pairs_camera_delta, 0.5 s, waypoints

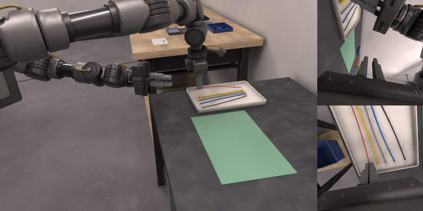R 157 -77 1089, 14 81 57, 7 56 -82, 1. L 31 -83 959, 92 11 -37, -8 -88 -46, 14. Camera 494, -8 -88 -46

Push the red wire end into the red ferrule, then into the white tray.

R: position x=+3 y=+5 z=+7 rotation rx=+0.5 ry=+0.0 rz=-0.1 grip=-1 | L: position x=+0 y=+0 z=+0 rotation rx=+0.0 ry=-0.1 rz=-0.1
